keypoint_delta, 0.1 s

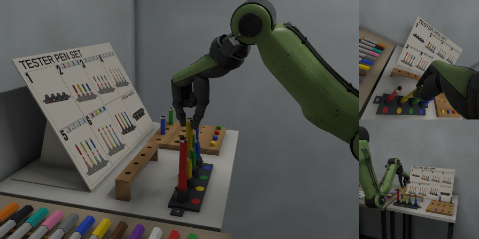R 24 202 605, -1 100 1, -84 -2 55, 2, tips 15 34 125, 16 58 126, 7 44 68, -10 41 60. Camera 1208, 1 31 95, 100 -3 0

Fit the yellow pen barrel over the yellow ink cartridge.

R501513500495499502503499497t501507498i501493498m500500500r500500500
